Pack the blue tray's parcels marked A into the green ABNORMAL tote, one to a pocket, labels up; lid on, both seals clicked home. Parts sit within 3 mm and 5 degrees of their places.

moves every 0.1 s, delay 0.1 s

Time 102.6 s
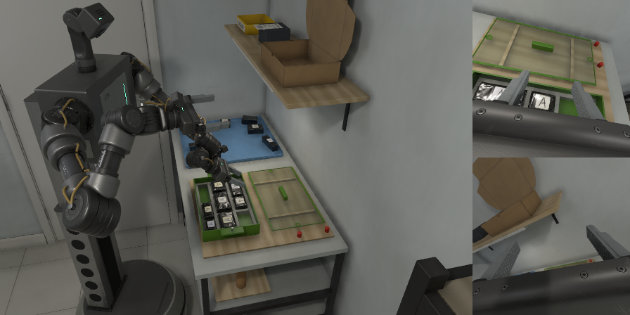C534 R489624496590507542539527412110e417648414 L506736563580558516519500402070e452706623

hold
L501499500
L503497502500501499500
L508494505500504499500e510490512
L514490509501507498500e516483522
L519485514502509498500e521475531
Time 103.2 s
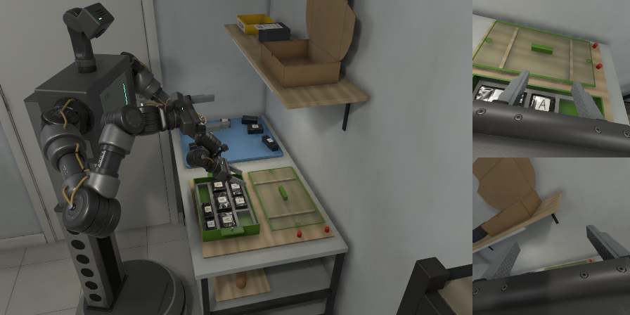C534 R489624496590507542539527412110e417648414 L507734564581557514517500402070e453705625

L522481518502511498500e523468539
L524476523502514498500e524458546
L522474527503516499500e521452552
L518472532504517500500e516446557
L512471536504517501500e510442560
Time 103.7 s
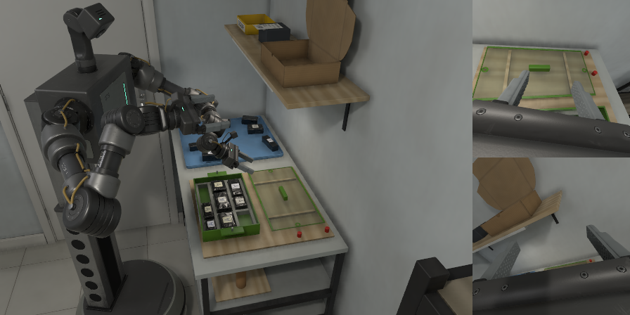C534 R489624496590507542539527412110e417648414 L518724574585553499496504400070e464687645

L505470538504518501500
L498470539503518502500e491439562
L490471539502517503500e482444560
L483472535500516504500e475449554
L477473531499515504500e470455549
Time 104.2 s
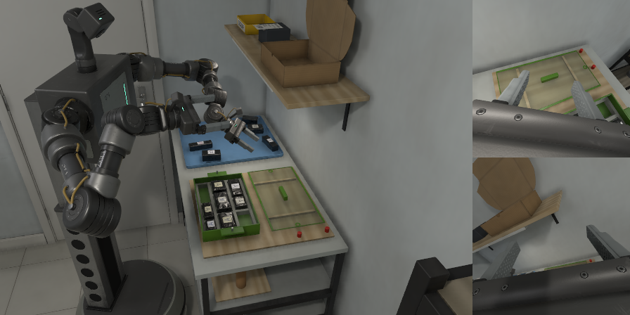C534 R489624496590507542539527412110e417649414 L519710593580556477467510406070e463658676

L474475525497514504500e467462544
L473478520496512503500e466471537
L475480514495510502500e468478529
L479485509496508502500e475487522
L485489505497506501500e482491515
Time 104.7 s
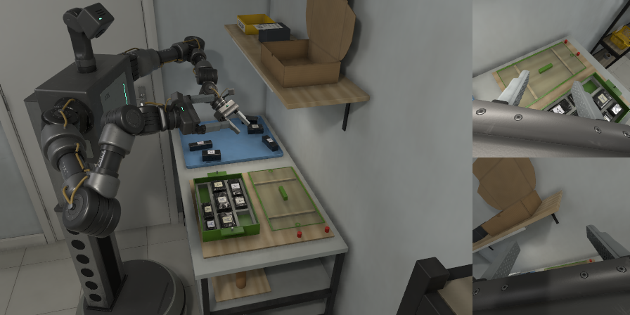C534 R489624496590507542539527412110e417649414 L507697605569558458446503416070e447640696

L491494502e490496507
L497497500499501500500e497497503
hold
hold
hold
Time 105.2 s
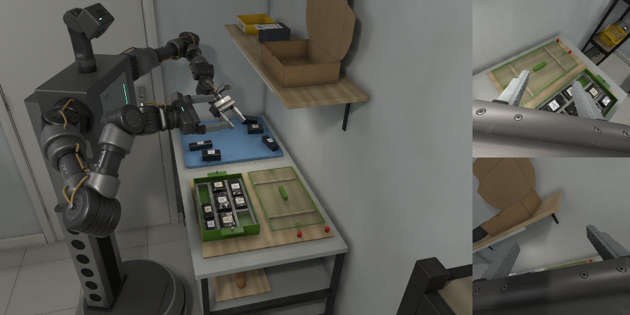C534 R489624496590507542539527412110e417648414 L503694606566557452441500419070e442637700

hold
R500502500 L500502500
R500507500e500507500 L500507500e500507500
R500513500e500513500 L500514500e500514500
R500520500e500520500 L500521500e499520500
R500525500e498525500 L500525500e500524500
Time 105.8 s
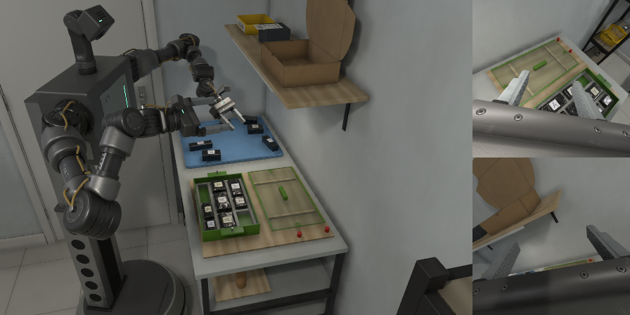C534 R489627496591507542539527412110e417651414 L502697606566557452441500419070e442640700

R500526500e498526500 L500526500e500524500
R500523500e499523500 L500523500e500522500
R500520500e500520500 L500520500e499520500
R499518500e500518500 L500518500e499519500
R500518500e500518500 L500517500e499518500
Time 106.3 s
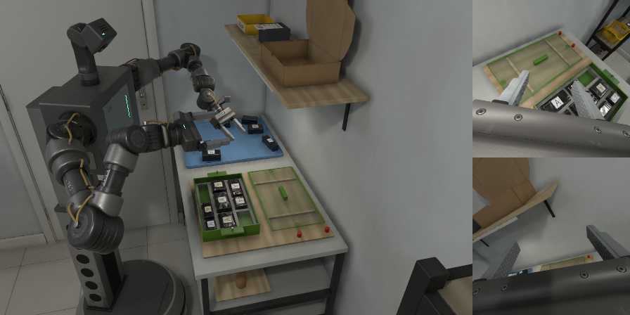C534 R489639496591507542539527412110e416663414 L503709606566557452441500419070e442651700

R500518500e500518500 L499518500e500519500
R500518500e501518500 L500518500e500518500
R500519500e500519500 L500519500e500519500
R500519500e500519500 L500519500e500519500
R500518500e500518500 L500518500e500519500
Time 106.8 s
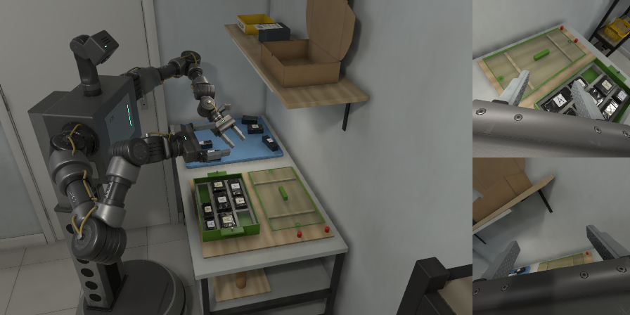C534 R489648496590507542539527412110e416673414 L503719606566557452441500419070e442661700

R499518500e500518500 L500518500e500519500
R499518500e500518500 L500518500e500518500
R500518500e500519500 L499518500e500518500
R500517500e500517500 L499517500e500517500
R500513500e502513500 L500513500e500515500
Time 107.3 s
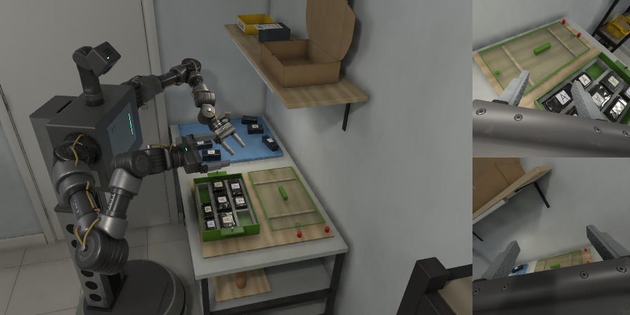C534 R489658496590507542539527412110e416682414 L503728606566557452441500419070e442670700

R500508500e502508500 L500508500e500510500
Re502503500
L500499500
hold
hold
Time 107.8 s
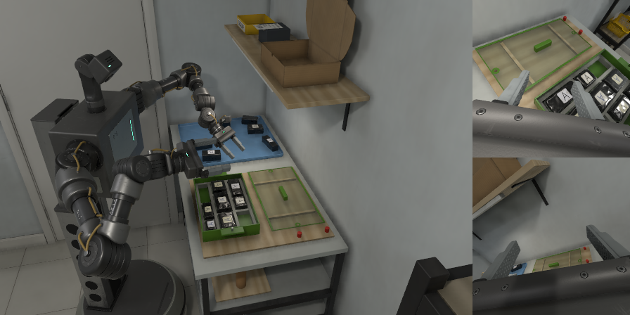C534 R490661496590507542539527412110e417686414 L503732606566557452441500419070e442675700

hold
hold
B500500495
B500500486
B500500475
R499500498 L500500498 B500500465
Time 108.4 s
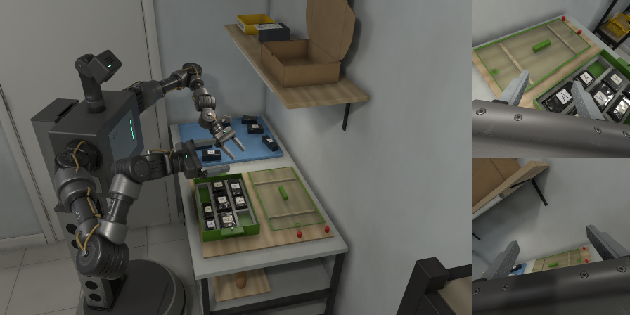C534 R489661495591507541537527411110e415686413 L503732604566557451440500420070e444675699

B500500456
R499500498 B500500448
B500500441
R499500499 L500500499 B500500433
L500500499500501500500 B500500428
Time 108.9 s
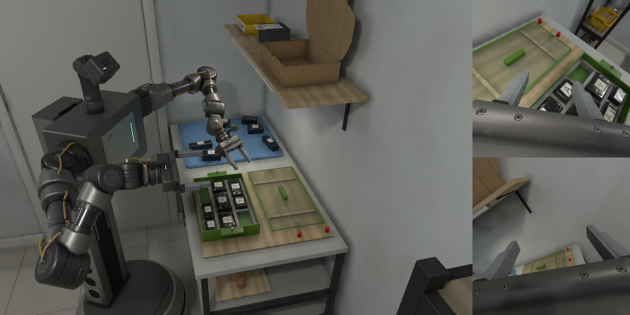C534 R476661474596507525522527406110e389686406 L508732580557557441428500431070e466675684

B500500423
B500500418
R499500500 L499499499 B500500416
B500500415
R499500500 B500500413
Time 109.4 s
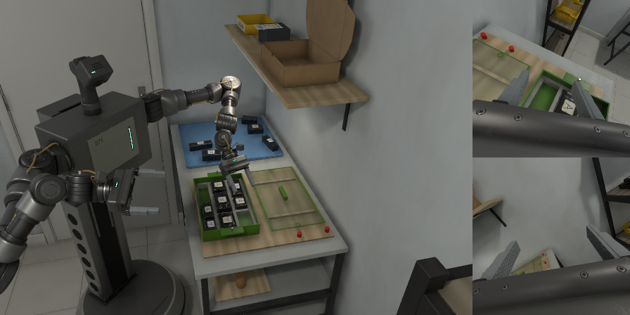C534 R447661446600507498496527404110e345686404 L507732538538557427411500454070e495675650

B500500414
B500500416
B500500420
B500500424
L501500501 B500500429
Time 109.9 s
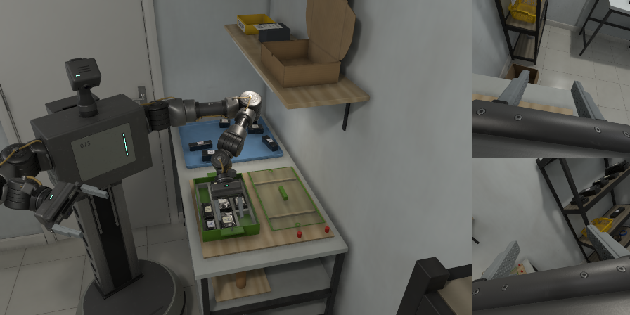C534 R408661425594507468467527410110e298686416 L493732495514557419402500483070e515675605

B500500435
R501500501 B500500442
L500500501 B500500451
B500500460
B500500468
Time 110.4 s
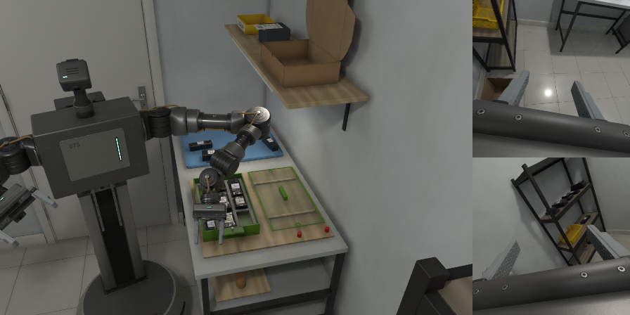C534 R376662418585507448448527419110e267686433 L475732467496557418400500505070e521675570

L501500501 B500500478
R501499500 L501500501 B500500488
R502500500 L501500501500499500500 B496500497
B485500500
B470500501
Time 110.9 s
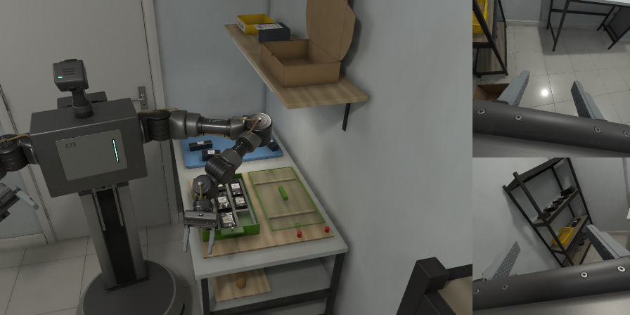C534 R366662417581507442442527423110e259686440 L468732460491557419401500511070e521675559

R498497505 B455500501
B445500501
B440500501
B441500501
L501501499 B448500501
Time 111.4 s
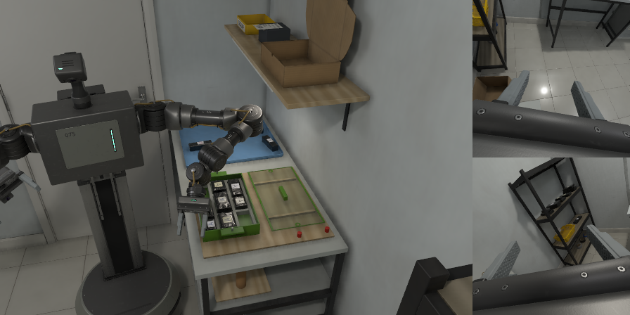C534 R358661439581507442443527423110e251686460 L460731481491557418401500511070e513675580

B459500500
B476500500
B491500502
B500500509
B501500521
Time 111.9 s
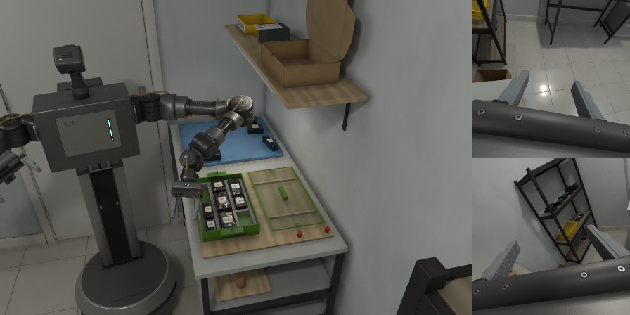C534 R351661456581507442443527423110e244686477 L453731499492557418401500511070e506675597

L502501500 B500500535
R501498505 B500500548
B500500558
R502500501 L501500501 B500500567
B500500574
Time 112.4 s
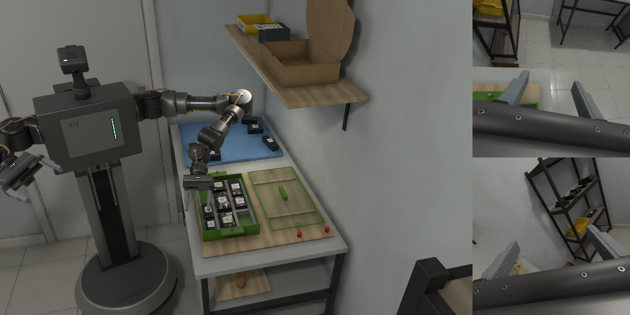C534 R371661457588507453453527416110e262686464 L466731513502557418400500497070e505675618

R501500499 L501500500 B500500579
L500499502 B500500581
B500500580
B500500579
B500500574
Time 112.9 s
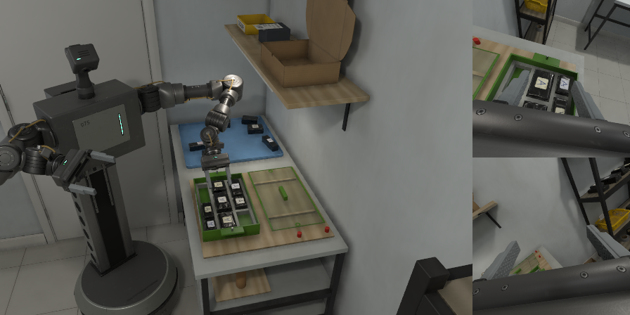C534 R410661470598507480478527406110e302686446 L486732550525557422405500470070e493675662

B500500568
B500500559
B500500550
L499500499 B500500538
B500500526
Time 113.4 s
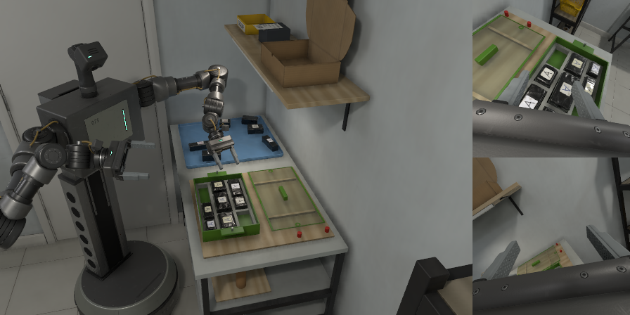C534 R438661488600507503501527404110e339686441 L493732584542557430414500449070e475675695

R499500498 B500500512
R498500498 L500499498
R498500498
hold
L500500500
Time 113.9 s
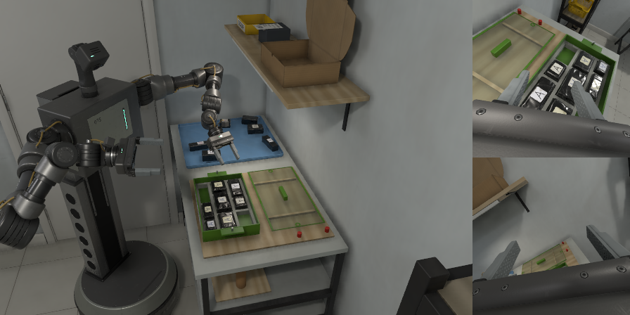C534 R443661492599507507505527404110e346686441 L494732591545557432417500445070e470675700

hold
hold
hold
L505498505501500501500
L511497511503501502497
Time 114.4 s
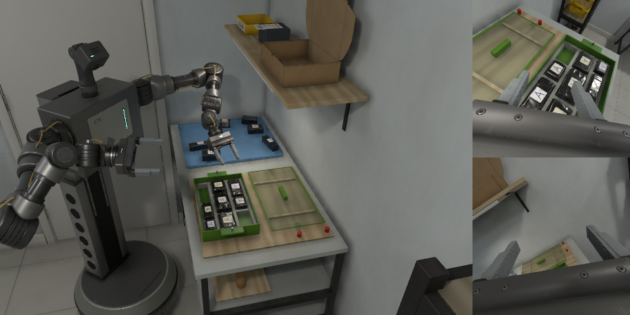C534 R443661492599507507505527404110e346686440 L494732590545557432417500445070e470675700

L523495522505501503500
L532495532506502504500
L541497543507502505500
L546499549508502505500
L548501553508502505500e488493514
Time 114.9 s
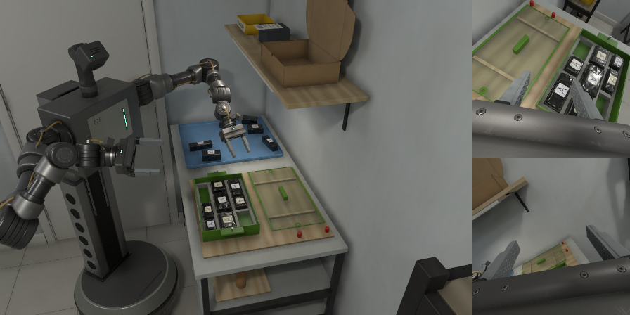C534 R443661492599507507505527404110e346686440 L508730605539566436415500447067e465672708

L546503555508502504496
L542505556508501504500
L540506558508501504500
L537507559508502504500
L534509562509502505500
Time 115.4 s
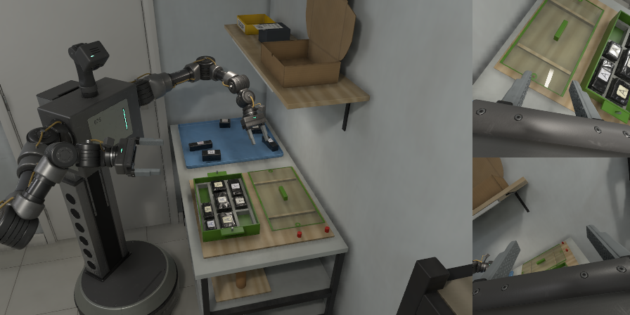C534 R443661492599507507505527404110e346686440 L530732634532577445413500450063e461670712

L530511563509502505500e508493491
L526513566510502505500e511491486
L521516567510502504500e512492484
L516519567510502504500
L511524566511502505500
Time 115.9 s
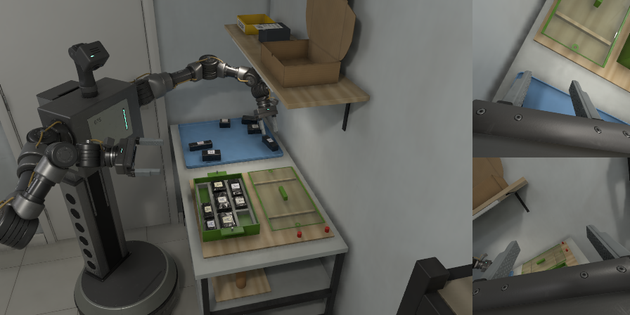C534 R443661492599507507505527404110e346686440 L544738667523587456411500454063e465667707

L506530565512502505500
L503534555511502505500
L500535544510502504500e518525469
L499529527508502503500
L499521515506501502500
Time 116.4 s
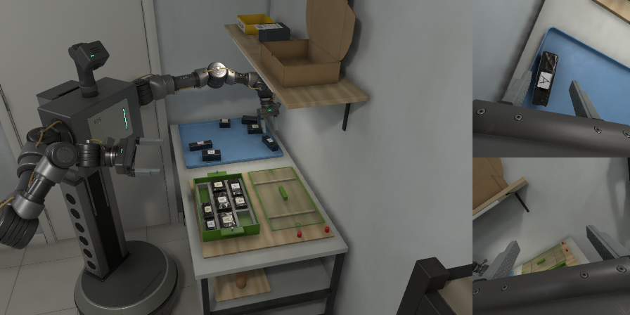C534 R443661492599507507505527404110e346686440 L545753694514594470410500457063e475672693

L500511506
hold
hold
hold
hold
L500504500
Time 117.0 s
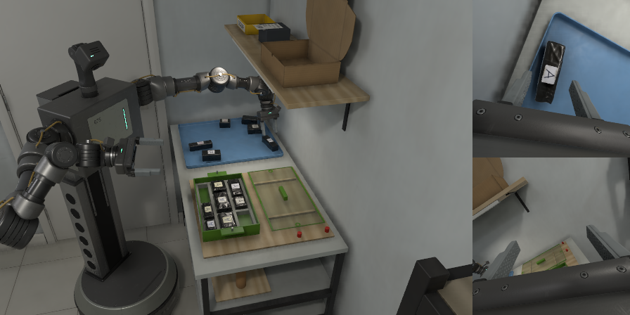C534 R443661492599507507505527404110e346686441 L545757697512596474410500457063e477677689

L500509499
L501516499500501500500
L502521498
L502521498
L502518498
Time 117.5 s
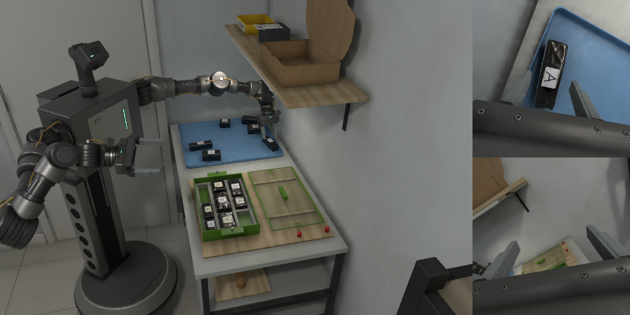C534 R443661492599507507505527404110e346686440 L546764696512596473409500458063e477681687

L501512499
L500507500
L500503500
hold
hold
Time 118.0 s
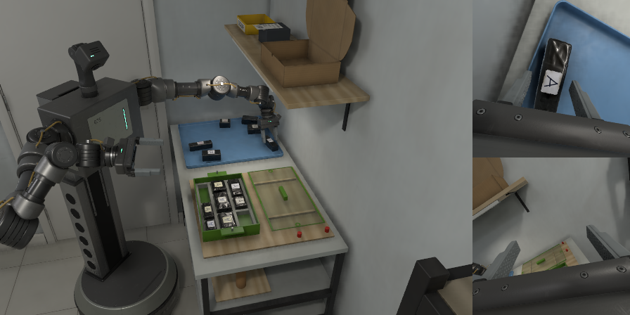C534 R443661492599507507505527404110e346686441 L546769696512596473409500458063e477686686

L500499500500500500469
hold
hold
hold
hold
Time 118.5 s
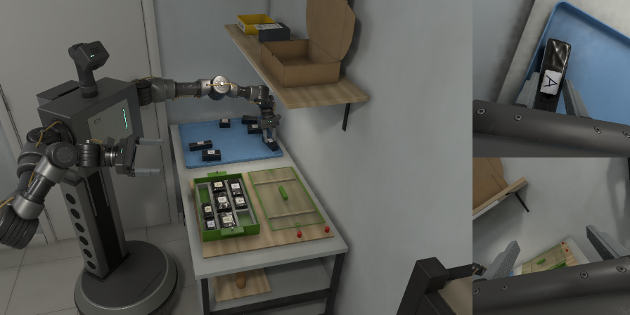C534 R443661492599507507505527404110e346686441 L546769696512596473409500458039e477686686

hold
L500500500500500500492
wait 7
L500496500
L499490500
L499481499
L497473496
L492466489500501500500
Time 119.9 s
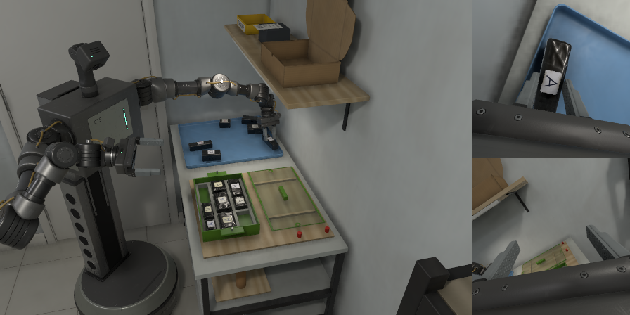C534 R443661492599507507505527404110e346686441 L546765696512596473409500458039e477683687

L485464481500502500500
L478465472500503500500
L473470465500503501500
L469475458499503501500
L467480453499503501500
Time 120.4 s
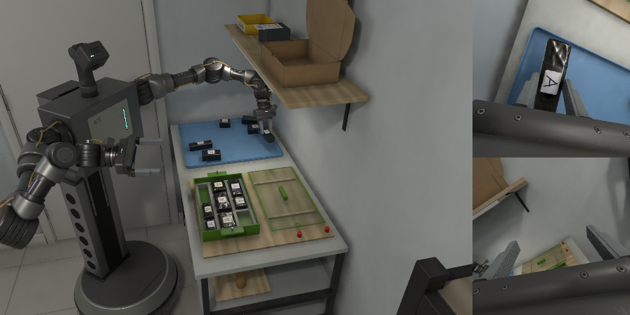C534 R443661493599507507505527404110e346686441 L538749685512596474408501461039e469668702

L464484449499503500500
L462487447500503500500
L461490447500503501500
L460492445499503501500
L460495444499502501500e504495494
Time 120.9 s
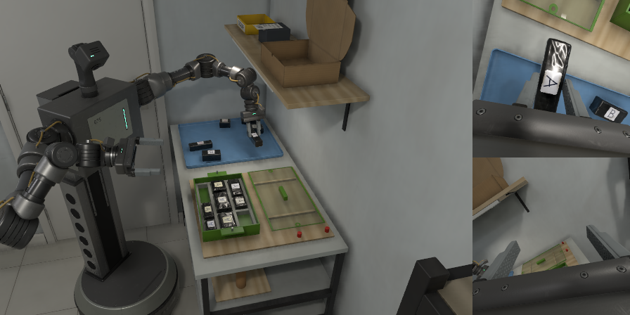C534 R443661492599507507505527404110e346686441 L521741660511596474406501466039e462666711

L459497444499502501500e507493491
L459498444499503501500
L459499445499503501500
L460500444500503501500
L460502445500503501500
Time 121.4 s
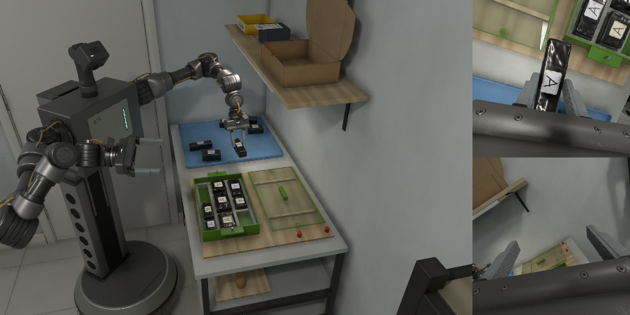C534 R443661492599507507505527404110e346686441 L501739633510596472405501470039e466664705

L460503444500503501500e523489459
L460505445499503501500
L460507445499503501500
L460510446500503501500
L462514449500503500500
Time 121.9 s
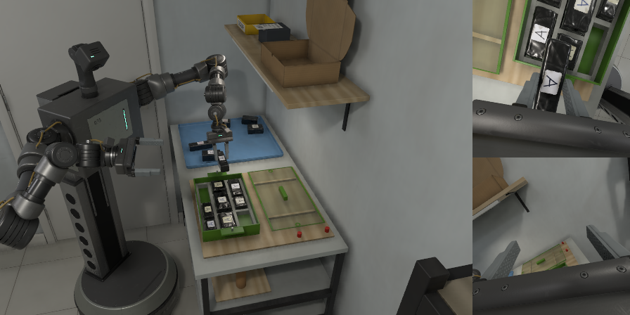C534 R443661492599507507505527404110e346686440 L481741605508596472403501475039e478660684

L465519452500503500500e516504439
L471524461499503500500e510510446
L478527471
L487528483499502500500
L494524492
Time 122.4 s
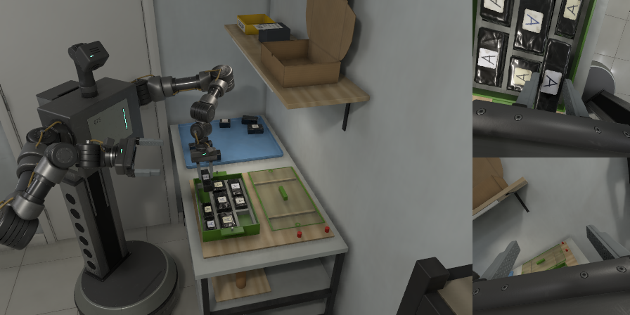C534 R443662492599507507505527404110e346686441 L465751583507596472402501479039e485664655

L498518498
L499511500500500500500
hold
L500501500
hold
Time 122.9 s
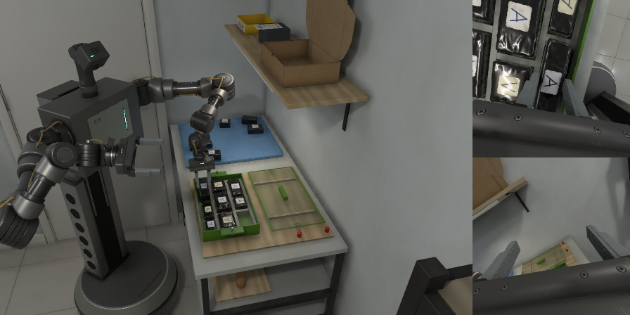C534 R443661492599507507505527404110e346686440 L464759581506596471402500480039e486670651

hold
hold
L500500500
L500502500
L500504501
L500505501
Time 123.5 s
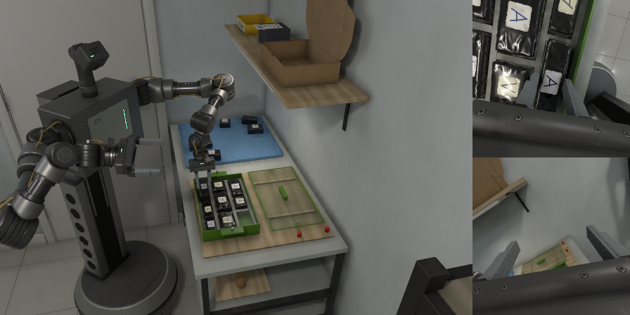C534 R443661492599507507505527404110e346686440 L464760581506596471402500480039e486671651

L500505501
L500505500500500501500
L500505500
L500505500
L499505500
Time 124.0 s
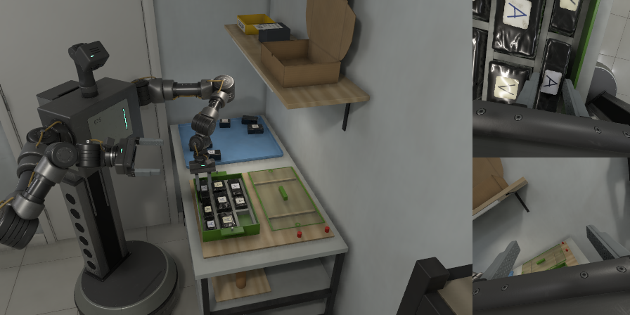C534 R443661492599507507505527404110e346686440 L464763581505596471402499480039e486673652

L499505500
L500506500
L500506500
L500506501
L500505501
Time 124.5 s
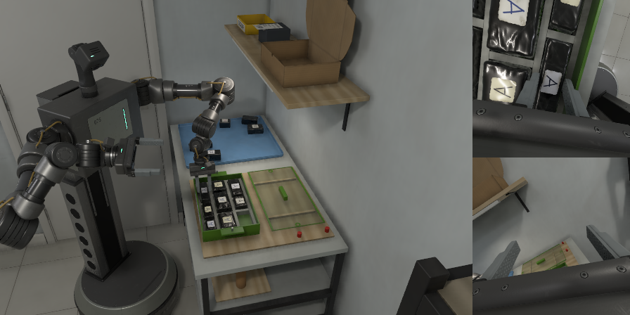C534 R443661492599507507505527404110e346686440 L464766581505596471402499480039e486676652

L500504500
L500500500
hold
hold
hold
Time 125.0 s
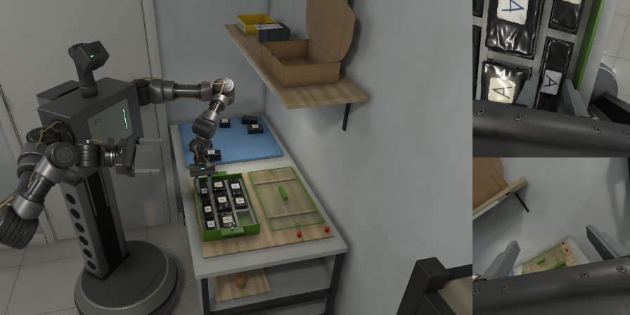C534 R443661492599507507505527404110e346686441 L464766581505596471402500480039e486677652

hold
hold
L500500500500500500510
L500500500500500500505
hold
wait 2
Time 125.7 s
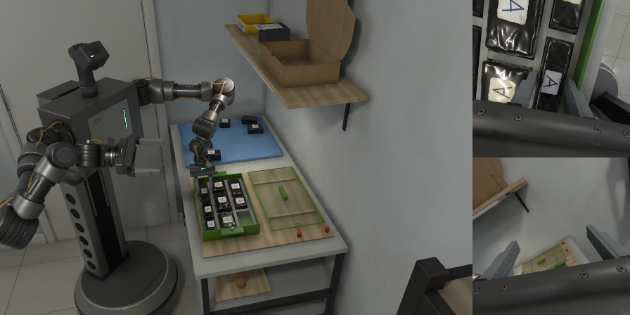C534 R443661492599507507505527404110e346686440 L464766581505596471402500480044e486677652

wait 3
L500495500
L500490500
L500481500
L501474501500499500504
L505467505499495499500
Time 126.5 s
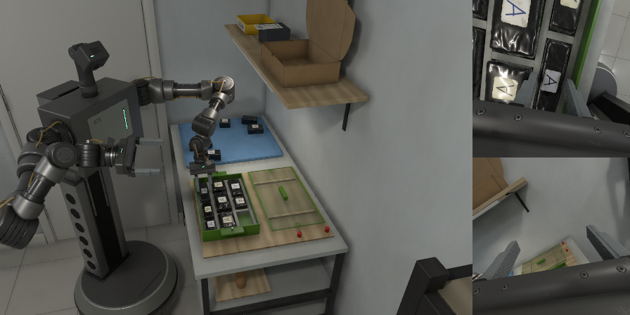C534 R443661492599507507505527404110e346686440 L464763581505596471402500480044e486674652

L511466512498490499518
L520468522496484499500
L530474533495479498510
L539480543495475497500e488489557
L544485550495474497508e483493562
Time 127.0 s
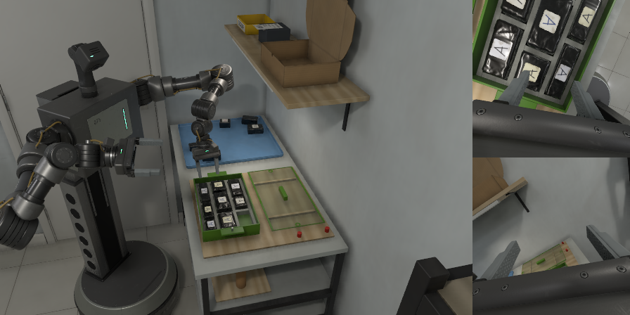C534 R443661492599507507505527404110e346686440 L471747589514594469408500461072e484663665

L545489554495475497500
L544492556496476496507
L543494557496477496500
L542495558497477495506
L540496560497477495500
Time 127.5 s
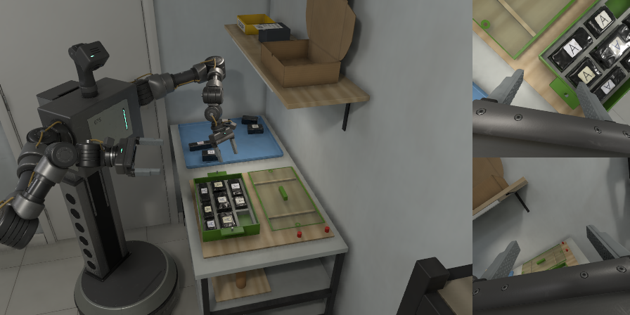C534 R443661492599507507505527404110e346686440 L493741616532590470433500426087e473664695

L538497560497477495507e472507538
L536498562498476495500
L535498563498476494507
L532500565499476494500
L529501566499476493503
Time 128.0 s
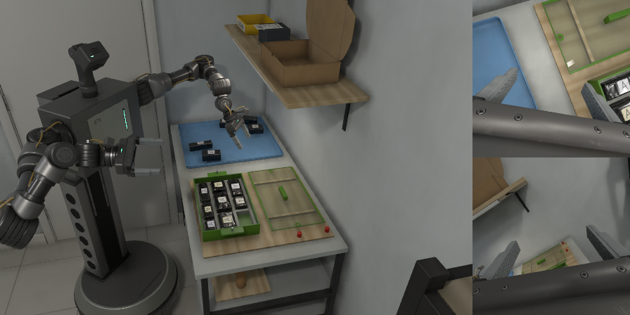C534 R443661492599507507505527404110e346686440 L512740647550585483469500405107e458670715

L526502567500475493500
L524503569500474493500
L520503569501474493500
L517504571502473493500
L512505571502473493500
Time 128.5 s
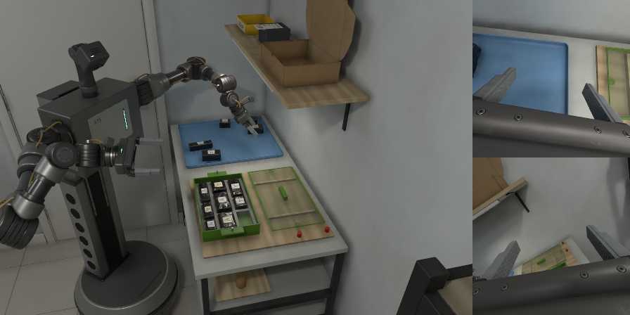C534 R443661492599507507505527404110e346686440 L525741682561579507512500401110e446675725

L509507573503472493500
L504508572504471494500
L500510572504471494500
L495512571505470494500
L491514570506470494500
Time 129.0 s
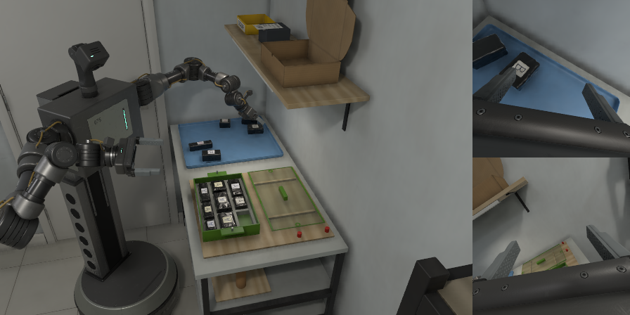C534 R443661492599507507505527404110e346686440 L528745723556570544562500421110e442677728

L489518567506470495500e517501488
L487522563506470495500e525499483
L488523555507471496500e533502474
L489523545507475497500
L492520530505481498500
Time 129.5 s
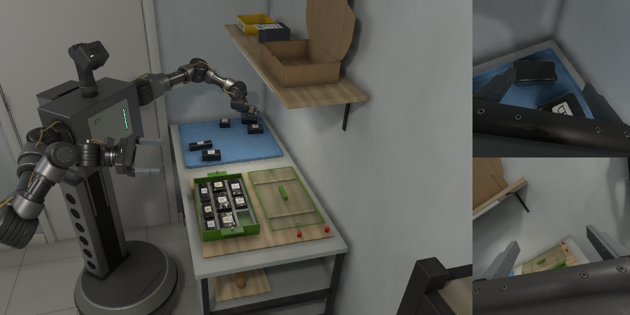C534 R443661493599507507505527404110e346686440 L522754753533562572591500458110e450677722

L496514516503488499500
L499507505501494500500
hold
L500500499
hold
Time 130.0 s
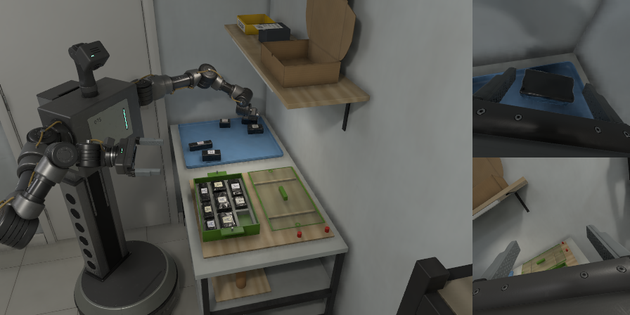C534 R443661492599507507505527404110e346686441 L520761762519557580597500477110e459681714

hold
L501504501
L501508503
L501514507
L501517509
